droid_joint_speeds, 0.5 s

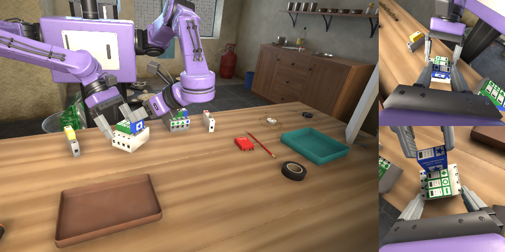R joints 103 18 73 106 57 56 34, 478 107 42, 37 45 -82, 77 -64 0, 89. L joints 122 13 11 63 66 -122 87, 523 162 109, -52 -63 -57, -77 64 0, 44. Torso joints 624. Camera 1096 146 382, -85 25 -47, 24 97 7

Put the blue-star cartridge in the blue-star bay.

[0.00, 0.00, 0.00, 0.00, 0.00, 0.00, 0.00, 0.17, -0.06, -0.01, -0.01, -0.01, -0.03, 0.06, -0.07, 0.68, 0.000]
